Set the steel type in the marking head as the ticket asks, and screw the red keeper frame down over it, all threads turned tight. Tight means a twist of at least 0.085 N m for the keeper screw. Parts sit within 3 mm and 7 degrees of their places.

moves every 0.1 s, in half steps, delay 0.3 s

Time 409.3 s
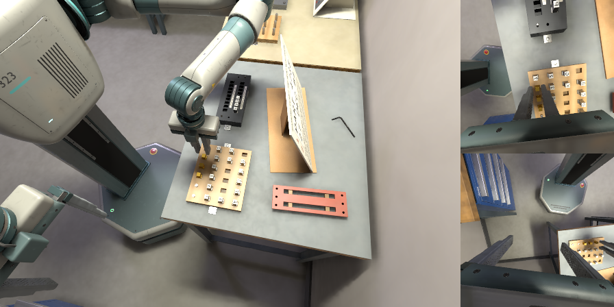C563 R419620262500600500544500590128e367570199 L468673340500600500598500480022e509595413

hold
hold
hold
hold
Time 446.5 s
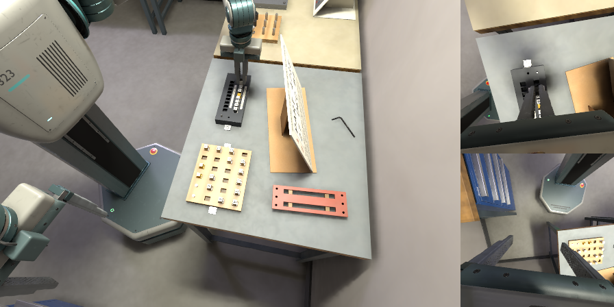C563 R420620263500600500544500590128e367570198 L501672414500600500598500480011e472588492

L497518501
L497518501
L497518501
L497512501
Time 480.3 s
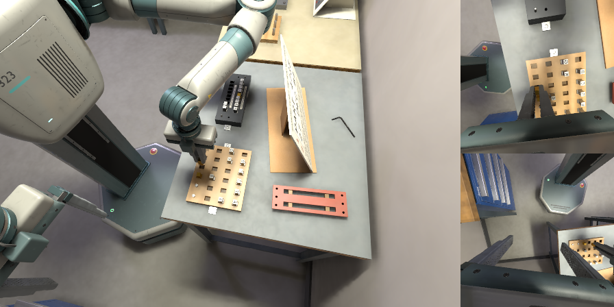C563 R419620263500600500544500590128e367570199 L467670333501600499598499480011e509596406

L536496622502500501500
L536498622
L537498624
L536500622
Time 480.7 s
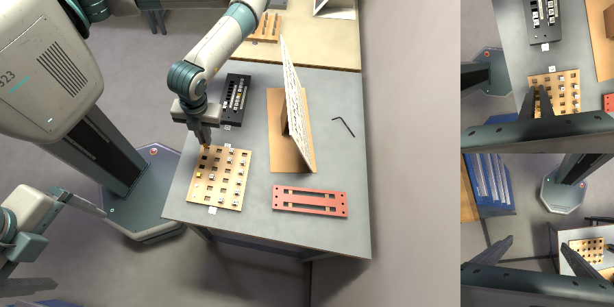C563 R419620263500600500544500590128e367570198 L472666347500600499598499480011e509593424

L537500624
L536500622
L536498622e426484638
L532498613e427482617
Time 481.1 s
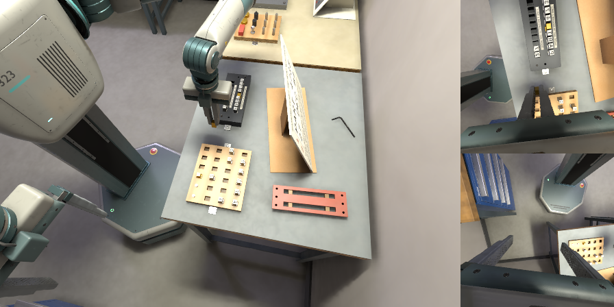C563 R419620263500600500544500590128e367570198 L478666366500600499598500480011e503591447

L527498598
L519502571
L513506546
L507518523
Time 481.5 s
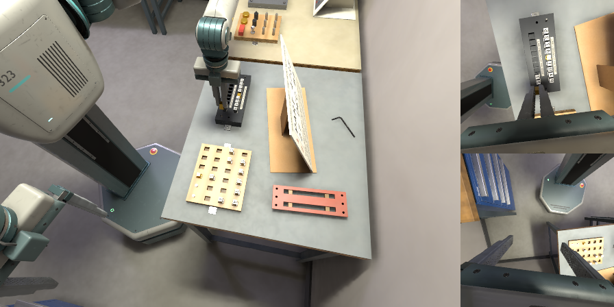C563 R419620263500600500544500590128e367570198 L484666385500600500598500480011e492589470

L502530511
L501532503
L499528502
hold
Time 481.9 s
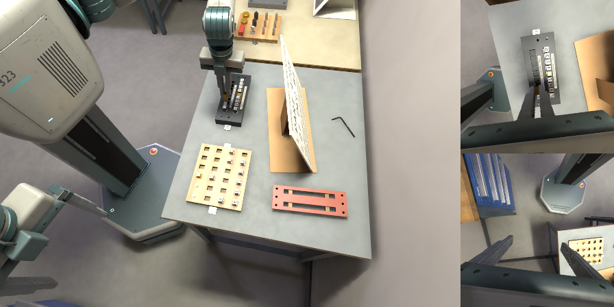C563 R419620263500600500544500590128e367570199 L487667395500600500598500480011e485589479

hold
hold
hold
hold
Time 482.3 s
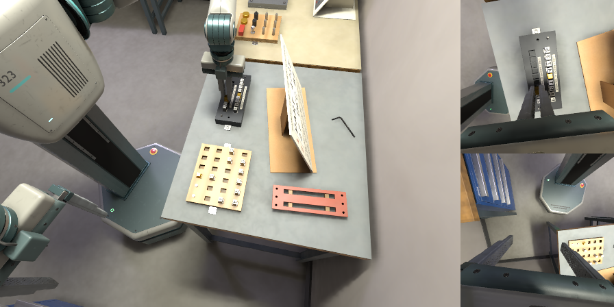C563 R420620263500600500544500590128e367570199 L487672395500600500598500480011e485591479

hold
L498498499
L497498498
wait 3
L498504499
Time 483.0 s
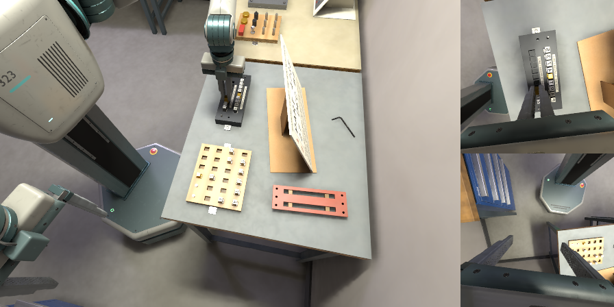C563 R419620263500600500544500590128e367570199 L487672395500600500598500480011e485591479

L498508499
L500514500
L499516502
L499518502
L497520501
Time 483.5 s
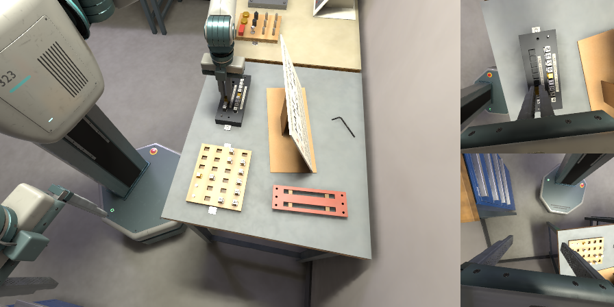C563 R419620263500600500544500590128e367570199 L487673395500600500598500480011e486591478

hold
hold
hold
hold
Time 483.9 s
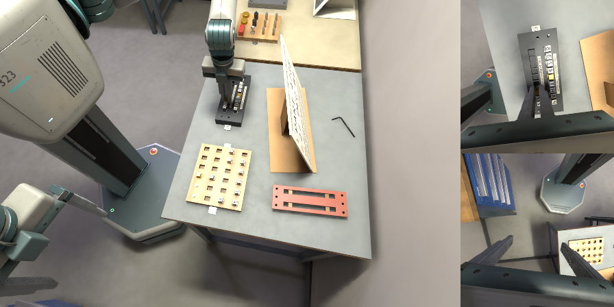C563 R419620263500600500544500590128e367570199 L487676395500600500598500480011e486592478

L498500499500500500511
hold
hold
hold
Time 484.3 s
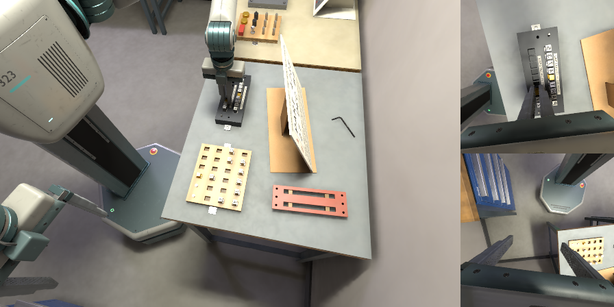C563 R420620263500600500544500590128e367570199 L487677395500600500598500480011e486593478

L499496502
L499480502
L498464499
L499454487
L502454468
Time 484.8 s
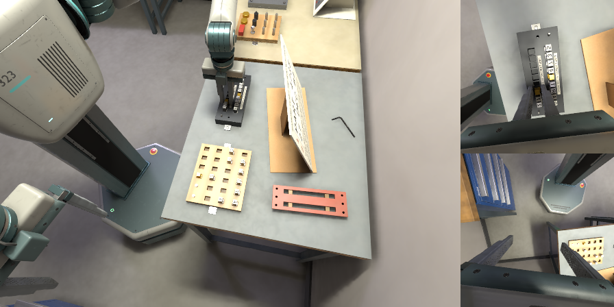C563 R419620263500600500544500590128e367570199 L487677395500600500598500480022e486593478

L507468433
L511484400e571496396
L516494375
L518498364
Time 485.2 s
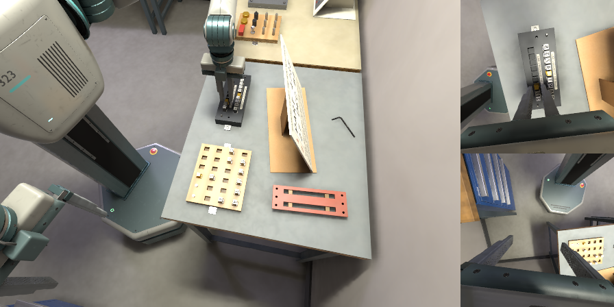C563 R419620263500600500544500590128e367570199 L487670392500600500598500480022e487591477

L517500362
L516500360
L516502360
L516502360
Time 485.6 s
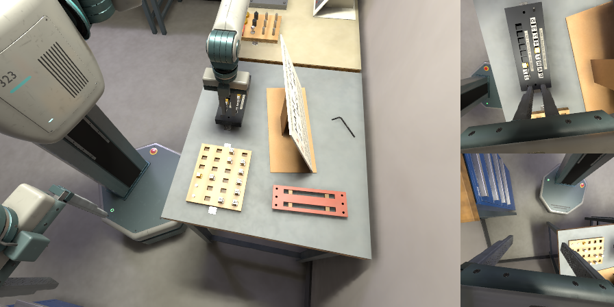C563 R420620263500600500544500590128e368570199 L490670373500600500598500480022e498591460

L516502360
L516502360
L516500360e516506363
L516500363e510500366
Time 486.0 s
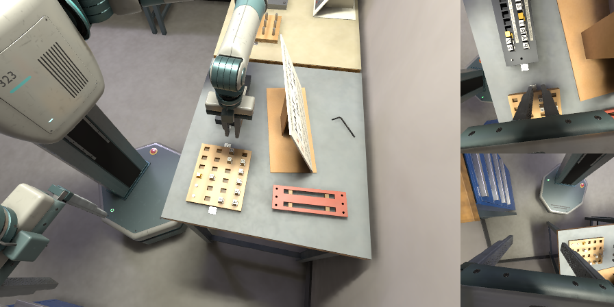C563 R419620263500600500544500590128e368570199 L493670351500600501598500480022e506593437

L515500377
L513502394
L511508424
L505514451
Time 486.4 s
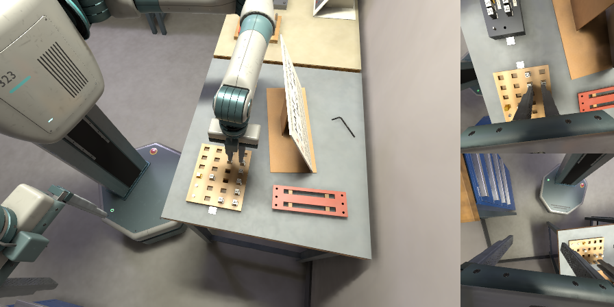C563 R419620263500600500544500590128e367570199 L495670330499600501598501480022e509594415

L503520476
L501522491
L499516497
L499510502
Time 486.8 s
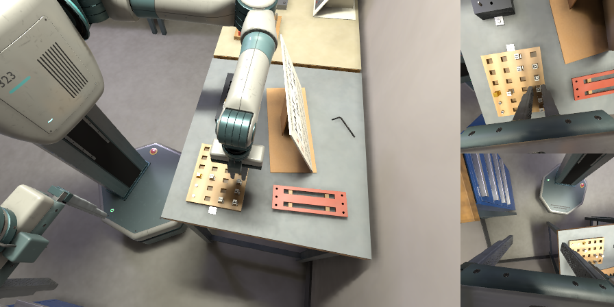C563 R419620262500600500544500590128e367570199 L497672317500600501598500480022e509595401

hold
hold
hold
hold
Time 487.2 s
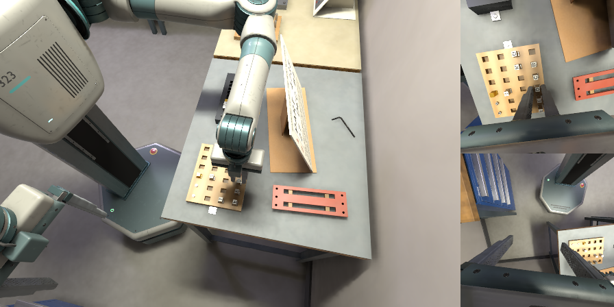C563 R419620263500600500544500590128e367570199 L497675316500600500598500480022e509596400

L499498502
hold
L501498503
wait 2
L501512503
L500526504
L498530503
L499524502
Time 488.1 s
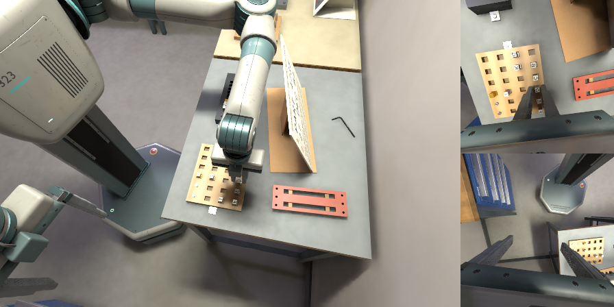C563 R419620263500600500544500590128e367570199 L497675317500600500598500480022e509597400

L499512502
hold
hold
L499498502500500500486
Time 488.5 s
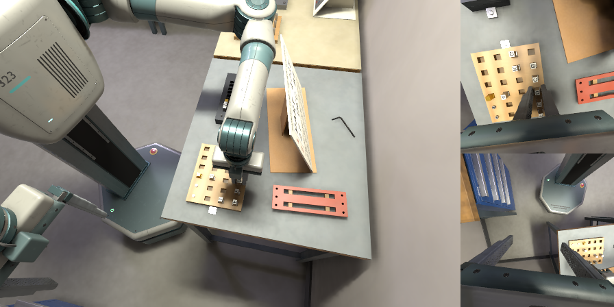C563 R419620263500600500544500590128e367570199 L497679317500600500598500480022e508599400

L499498502
hold
hold
L499496502498500499496
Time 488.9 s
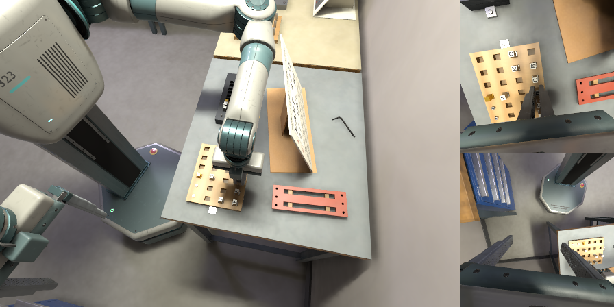C563 R419620263500600500544500590128e367570199 L497680317500600500598500480011e508600400

L498484503
L498466503500500500504
L498444506
L499430513
L496430536e506460535
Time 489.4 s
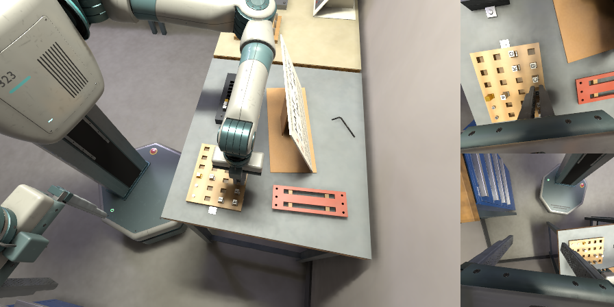C563 R419620263500600500544500590128e367570199 L497679317500600500598500480011e508599400

L491442563e507460556
L487462594
L485480621
L483490634
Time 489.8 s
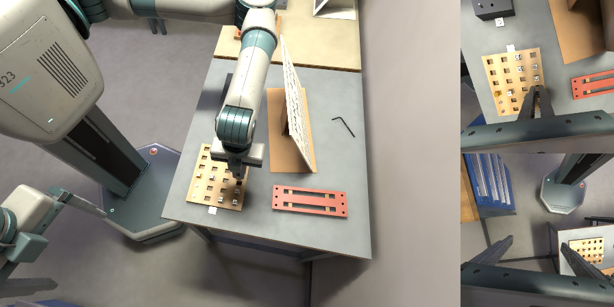C563 R419620262500600500544500590128e367570199 L497669319500600500598500480011e509594402

L482496640
L481500642
L481500642
L481500642
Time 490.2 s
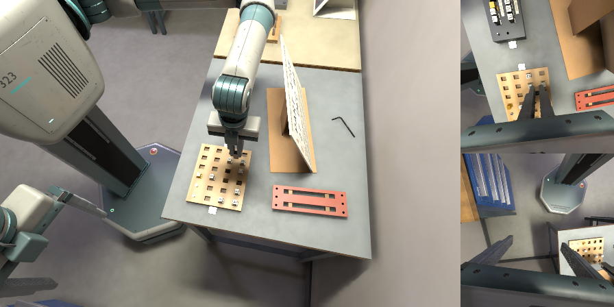C563 R419620263500600500544500590128e367570199 L495666337501600500598499480011e510591418

L481498642e455492637
L481498642e446492641
L481498642e437488640
L482500640
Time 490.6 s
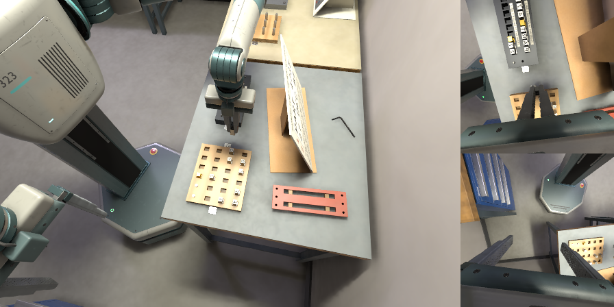C563 R419620263500600500544500590128e367570199 L492666359500600500598500480011e506591440

L481500637500500500500
L482498624
L484498606
L488500575
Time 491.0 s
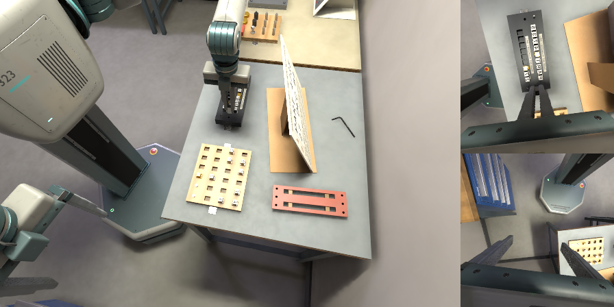C563 R419620263500600500544500590128e367570198 L490666381500600500598500480011e496589463

L492506550
L495520526
L498532511
L498534503
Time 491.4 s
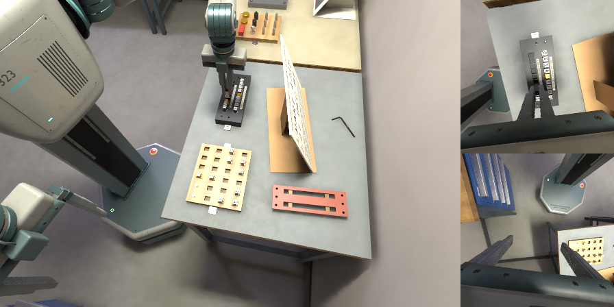C563 R419620263500600500544500590128e367570198 L488666397500600499598500480011e484589481

L497528501
L497516501
hold
hold
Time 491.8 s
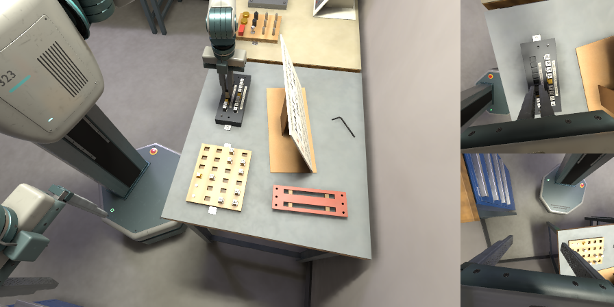C563 R420620263500600500544500590128e367570198 L488671399500600500598500480011e482590483

hold
hold
hold
L498498499
L497498498
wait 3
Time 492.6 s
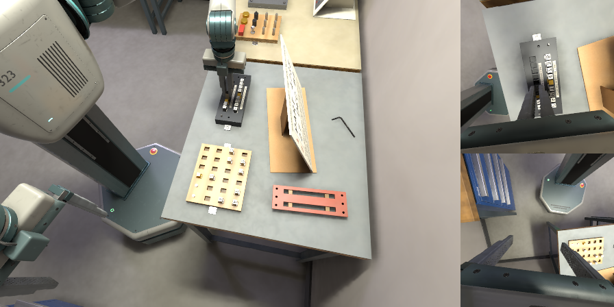C563 R420620263500600500544500590128e367570199 L488672399500600500598500480011e482591483

L497502501
L497508501
L498514499
L498516499
L498518499
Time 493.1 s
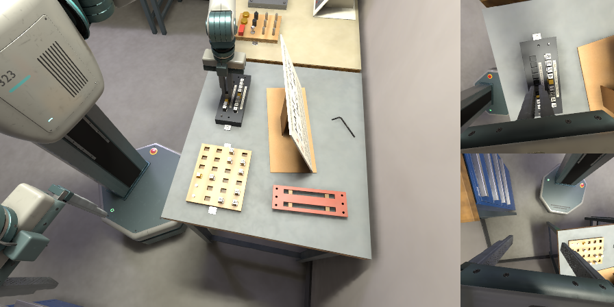C563 R419620263500600500544500590128e367570199 L488672399500600500598500480011e482591483

L498518499
L498514499
hold
hold
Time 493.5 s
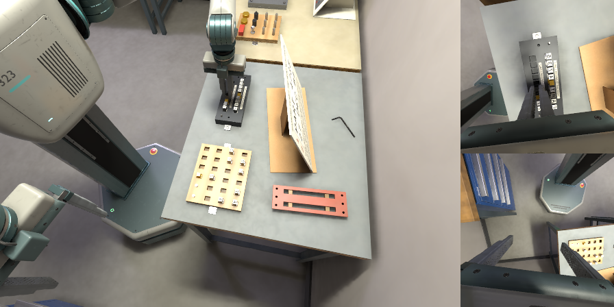C563 R420620263500600500544500590128e367570199 L488675399500600500598500480011e482592482

hold
L497500501500500500511
hold
hold
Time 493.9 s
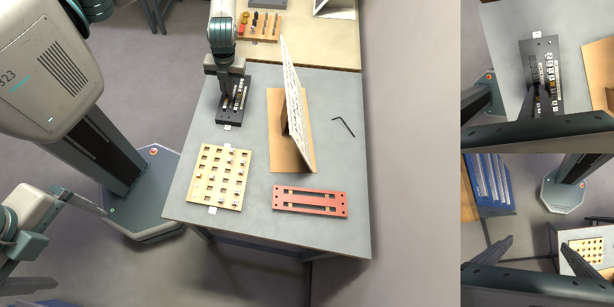C563 R419620263500600500544500590128e367570199 L488677399500600500598500480011e483593482

hold
L497494501
L498480499
L499464497
L501454487
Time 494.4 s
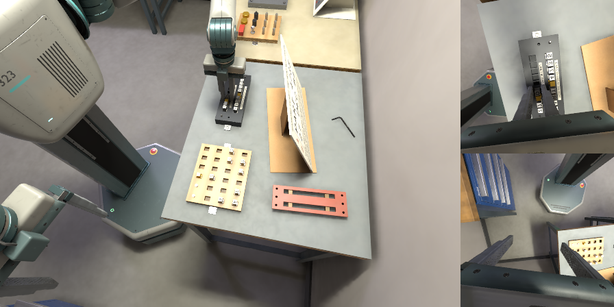C563 R420620263500600500544500590128e367570198 L488677399500600500598500480022e483593482

L501454469
L504468434e554492435
L508482398e577498398
L510494373e589504372
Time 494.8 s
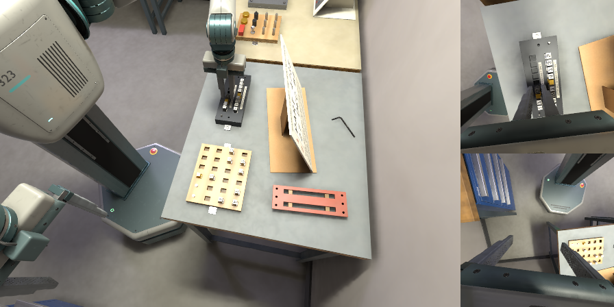C563 R419620263500600500544500590128e367570199 L488673398500600500598500480022e483591482

L510500362e587508361
L510500359e578510353
L511500357e568510353
L511500357e557512351
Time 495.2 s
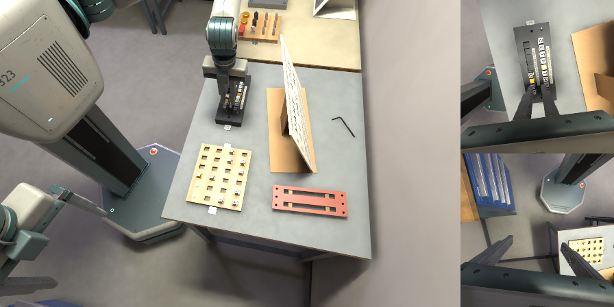C563 R420620263500600500544500590128e367570199 L489669385500600500598500480022e492591469

L511502357e547512352
L510502359e538510356
L511502357e529508357
L511500357e521506359
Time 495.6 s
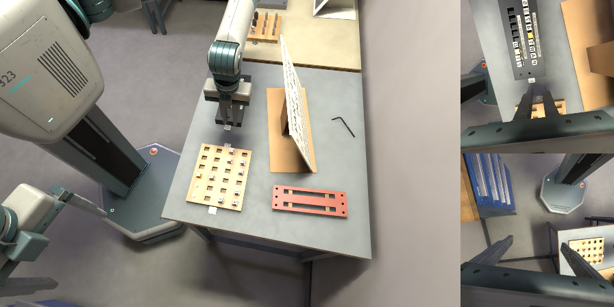C563 R419620263500600500544500590128e367570199 L491670363500600500598500480022e504592446

L511500357
L510500359
L510500362
L509500375
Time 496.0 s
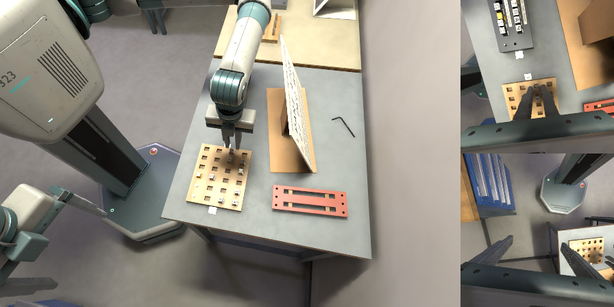C563 R419620263500600500544500590128e367570199 L493670341500600501598501480022e509593423

L509502394
L505508425
L504514453
L503520476
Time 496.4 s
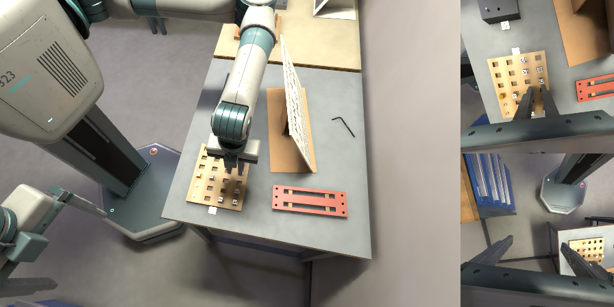C563 R419620263500600500544500590128e367570199 L494671319499600501598501480022e509595402

L501522491
hold
L499510502
hold
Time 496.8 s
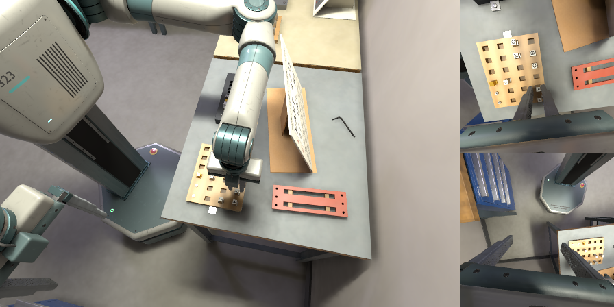C563 R419620262500600500544500590128e367570199 L495672309500600500598500480022e508596392

L499500502
hold
hold
hold
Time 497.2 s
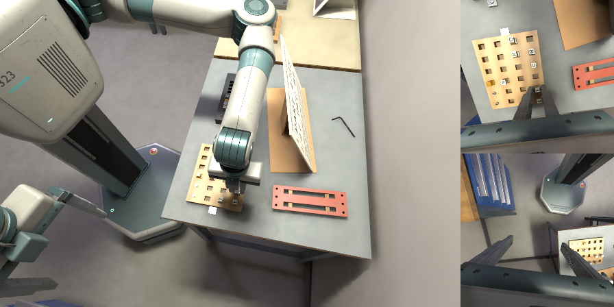C563 R419620263500600500544500590128e367570199 L495675308500600500598500480022e507598392

hold
L500498504
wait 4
L501512503
L501526503
L500530504e498514496
L498524503
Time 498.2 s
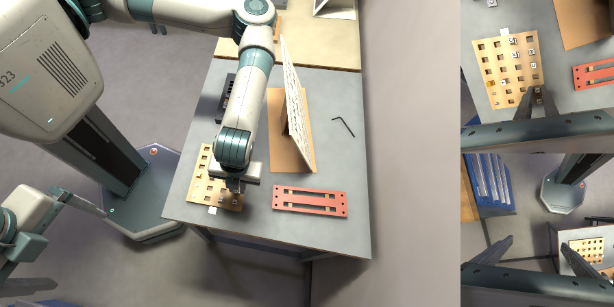C563 R419620263500600500544500590128e367570198 L495675308500600500598500480022e508598392

hold
hold
hold
L499500502500500500486
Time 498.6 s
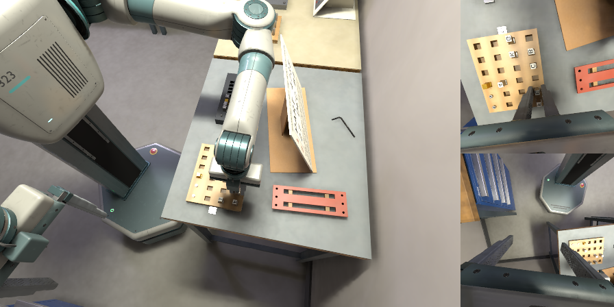C563 R419620263500600500544500590128e367570199 L496679309500600500598500480022e507600392

hold
hold
hold
L499496502500500500496
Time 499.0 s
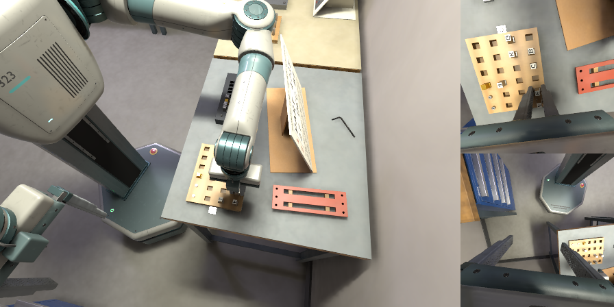C563 R419620263500600500544500590128e367570199 L495680309500600500598500480011e507600392

L499484502
L499466502498500499504
L498444506
L498428515
L497430538
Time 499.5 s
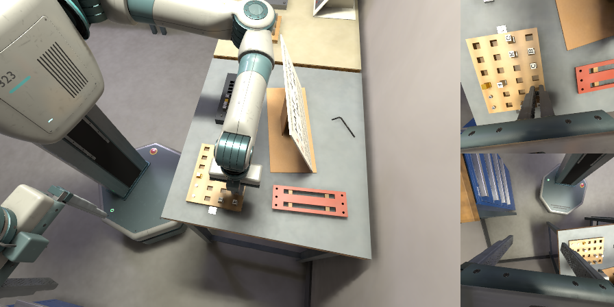C563 R419620262500600500544500590128e367570199 L495679308500600500598500480011e507600392

L495442563
L494462596
L492480621e508484607
L488490637
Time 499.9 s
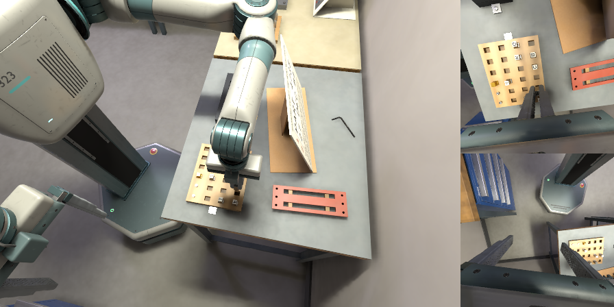C563 R419620262500600500544500590128e367570199 L495669311501600499598499480011e508595394

L487496643
L486498645
L486500645
L486500645
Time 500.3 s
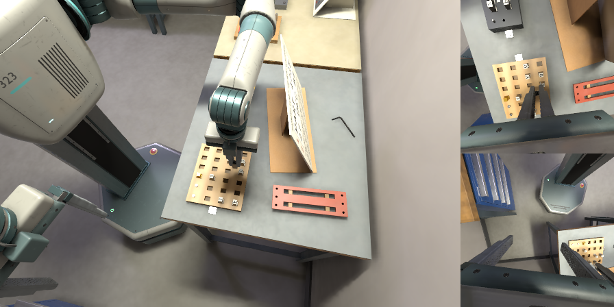C563 R419620263500600500544500590128e367570199 L494666329501600499598499480011e510592410

L486500645
L487498643e457488641
L487498643
L487498643502500501500
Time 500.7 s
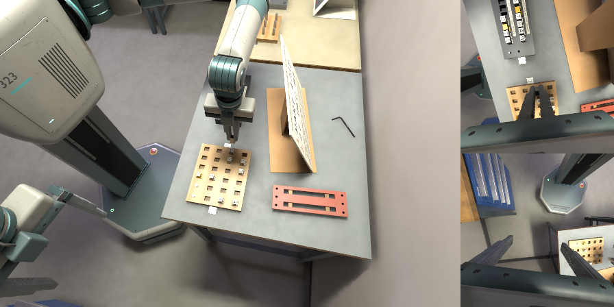C563 R419620263500600500544500590128e367570199 L492666351501600499598499480011e508591433

L487500643
L487500643
L486498641
L486498626
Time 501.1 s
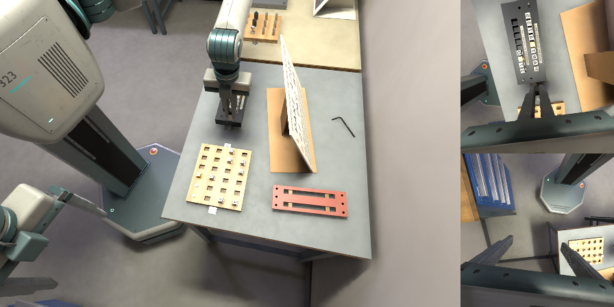C563 R419620263500600500544500590128e367570199 L491666374501600499598499480011e500590456

L489498607
L491502577
L495506549
L495520526
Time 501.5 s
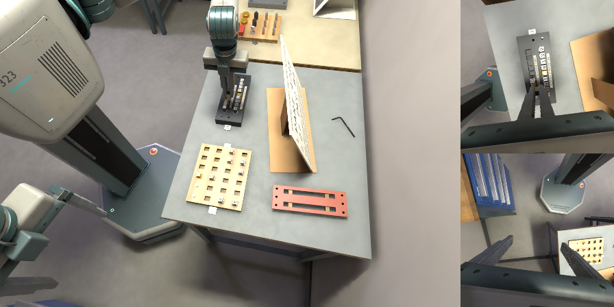C563 R419620263500600500544500590128e367570199 L489666395500600499598500480011e486589478

L498530511
L498532503
L497528501
hold
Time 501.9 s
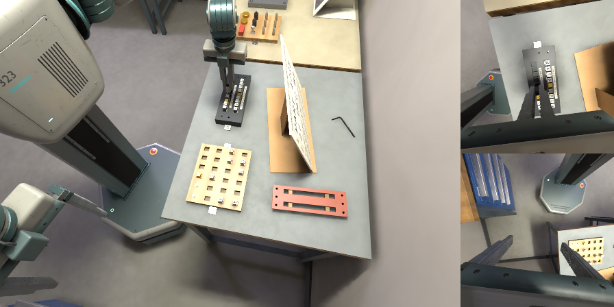C563 R419620263500600500544500590128e367570199 L489668403500600500598500480011e478589487

hold
hold
hold
hold
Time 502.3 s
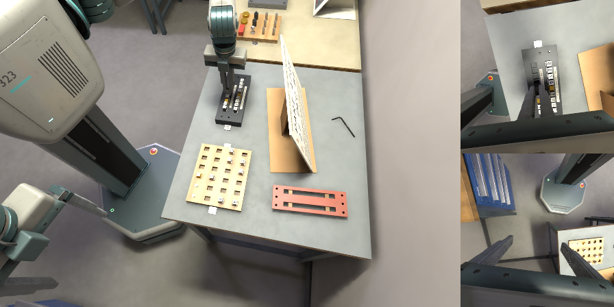C563 R420620263500600500544500590128e367570199 L489672403500600500598500480011e478591487

hold
L498498499
hold
L498498496
hold
L498498499
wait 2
L497504501
